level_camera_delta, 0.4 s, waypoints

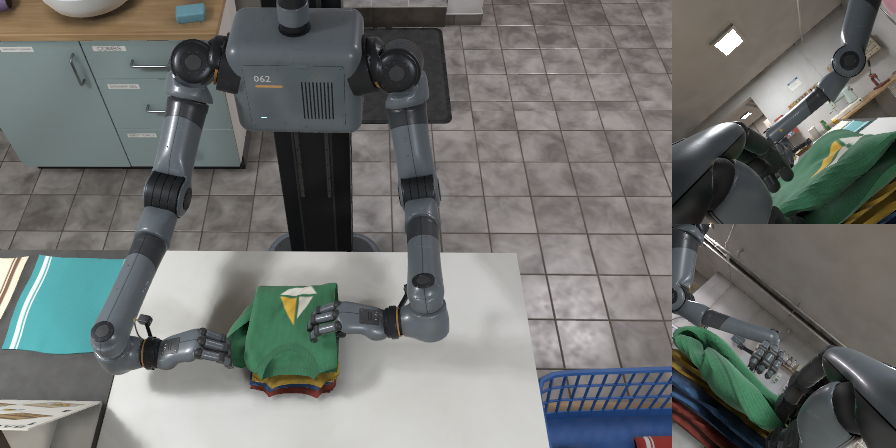R -259 1210 589, 78 62 -1, 62 -78 0, 0, tips 15 32 124, 24 45 115, 6 43 111, -13 56 121. L -58 1187 630, -67 74 2, 74 67 -2, 35, tips 17 -22 123, 26 -73 124, 6 -73 124, -15 -71 121. Base. Camera 1284, -2 80 60, 100 3 0

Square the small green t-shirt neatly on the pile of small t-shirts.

R500500500t502511497i500494496m500498498 L501498500500500500499t500500500i500501500m500500500r500499500 B500500500
